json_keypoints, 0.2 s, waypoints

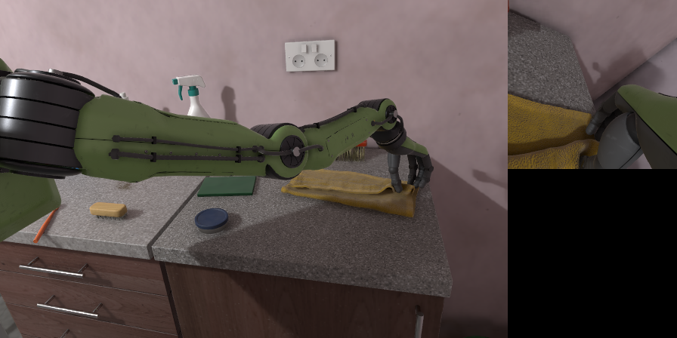R 679 -516 899, -8 -10 -99, 82 -57 -1, 30, tips 15 24 124, 21 69 125, 4 69 125, -12 69 121. Camera -194 -576 1361, 79 43 -43, 43 -90 -9
{"arm": {"points": [688.4, -504.3, 1018.5, 658.8, -501.7, 899.6, 699.7, -529.8, 899.2], "thumb": [15.0, 24.4, 124.1], "index": [20.8, 69.2, 125.2], "middle": [4.1, 68.9, 125.3], "ring": [-12.2, 69.0, 121.2]}}

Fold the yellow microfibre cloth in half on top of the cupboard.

{"arm": {"points": [687.9, -499.1, 1035.0, 657.6, -502.3, 916.3, 699.4, -528.7, 916.7], "thumb": [14.9, 24.6, 124.1], "index": [20.8, 69.1, 125.2], "middle": [3.6, 69.1, 124.8], "ring": [-12.2, 69.1, 121.2]}}
